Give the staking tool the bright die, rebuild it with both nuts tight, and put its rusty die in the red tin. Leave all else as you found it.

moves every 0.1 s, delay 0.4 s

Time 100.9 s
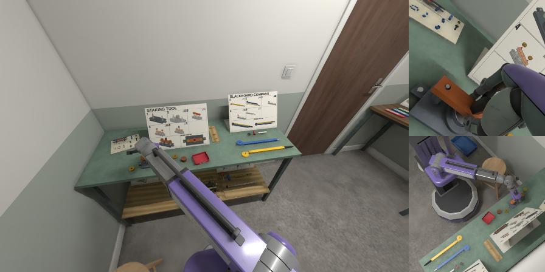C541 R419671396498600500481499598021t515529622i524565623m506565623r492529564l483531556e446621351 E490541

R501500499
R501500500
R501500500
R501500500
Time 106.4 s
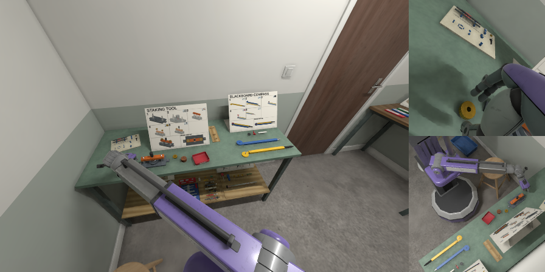C541 R388679381500600500482500598042t515519622i524576623m506576623r492531578l482532570e417628340 E490541

hold
Rt500503500i500495500m500497500
Rt500505500i500493500m500495500
hold
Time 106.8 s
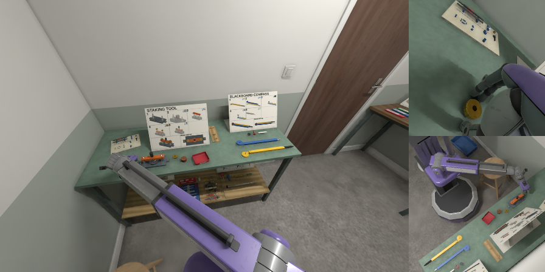C541 R388683382500600500482500598042t515519622i524576623m506576623r492531578l482532570e417631341 E490541

Rt500504500i500493500m500495500
Rt500504500i500494500m500495500
Ri500493499m500495500
Rt500504500i500497500m500495500
Rt500499500m500495500
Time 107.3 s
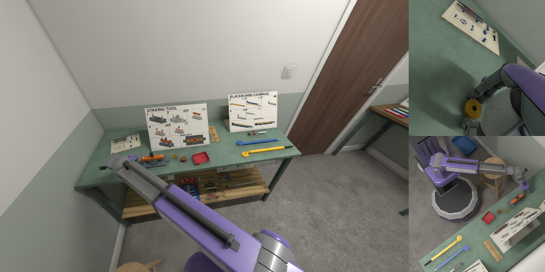C541 R388683382500600500482500598030t515524622i524568623m506571623r492531578l482532570e417631341 E490541

Rt500501500m501500500
Rt501507498i499496499m500498499r500500498l500500499
Rt501514497i499494499m500496498r500499496l501499497
Rt502515496i499493499m500494498l502499496
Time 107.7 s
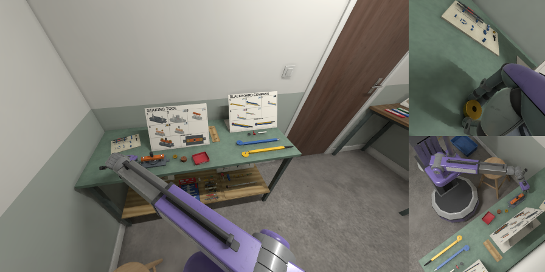C541 R388683382500600500482500598025t515525622i524565623m506566623r492531578l482532570e417631341 E490541

R501494500t501515496i499492498m500493497r500499496l502499496
R501486500i498491498m500492497r500499496l502499496
R501477500t502515496r500499496l501499496
R501471500r500499496l501499496
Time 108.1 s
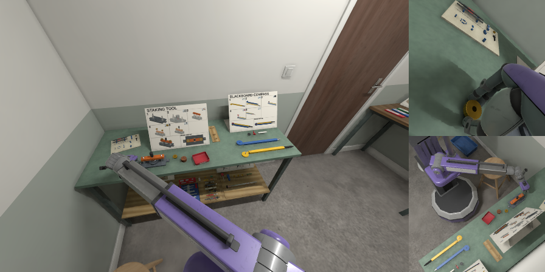C541 R388683382500600500482500598023t515527622i524564623m506565623r492531576l483531567e417631341 E490541

R503471501500497500500r500499496l501499496
R506475503500491500500r500499496l500500497
R510482506500483500500t502516495i499491498r500499496
R514486508500476500500r500499496l500501499
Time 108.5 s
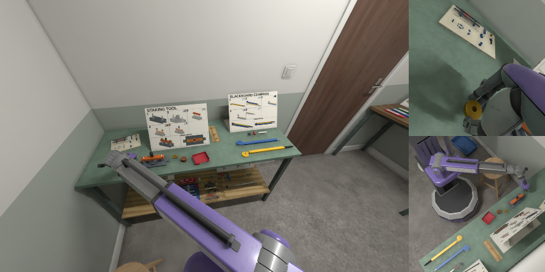C541 R388677382500600500482500598023t514527622i524564623m507565623r492530572l484530563e417627341 E490541

R517489510500472500500m499492497r500500496l500501499
R518490511500469501500r500500496l500501499
R519491512500467501500
R519491513500467501500
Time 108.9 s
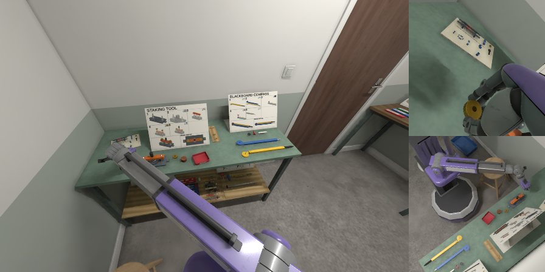C541 R390669383500600500467500594023t515527622i524564623m507565623r492529568l484530559e422619343 E490541

R518491512500468501500
R517491511500471501500
R514494509500475500500
R512497508499479500500
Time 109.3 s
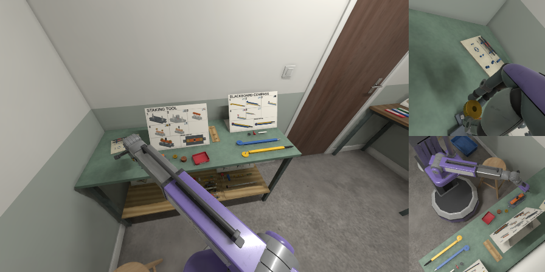C541 R398665388501600500426500568022t514527622i524564623m506565623r492528565l483531557e439616355 E490541

R509501506499484500500
R507505504499489500500
R505505501500494500500
R503502500
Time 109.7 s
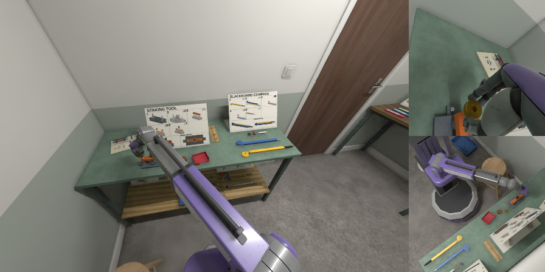C541 R403663392500600501407500537022t514527622i524564623m506565623r492528565l483531557e447614366 E490541

hold
R501499500
hold
hold
